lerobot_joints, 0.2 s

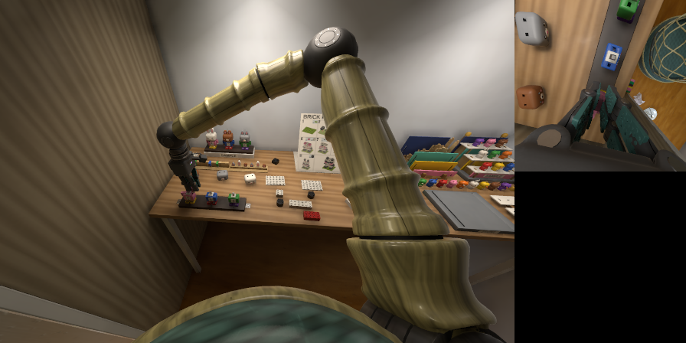R joints 120 13 57 102 -63 -64 4, 674 91 872, 0 -3 -100, -94 35 -1, 12. Torso joints 520. Base. Head -16 41. Camera 130 -25 1377, 72 -21 -66, -28 -96 0
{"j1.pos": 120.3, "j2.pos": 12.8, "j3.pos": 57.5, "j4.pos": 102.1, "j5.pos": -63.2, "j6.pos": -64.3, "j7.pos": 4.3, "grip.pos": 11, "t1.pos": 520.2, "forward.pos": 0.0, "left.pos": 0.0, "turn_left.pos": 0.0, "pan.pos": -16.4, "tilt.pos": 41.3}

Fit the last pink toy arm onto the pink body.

{"j1.pos": 119.6, "j2.pos": 12.8, "j3.pos": 56.6, "j4.pos": 103.0, "j5.pos": -64.1, "j6.pos": -63.2, "j7.pos": 5.0, "grip.pos": 0, "t1.pos": 519.4, "forward.pos": 0.0, "left.pos": 0.0, "turn_left.pos": 0.0, "pan.pos": -16.2, "tilt.pos": 41.3}
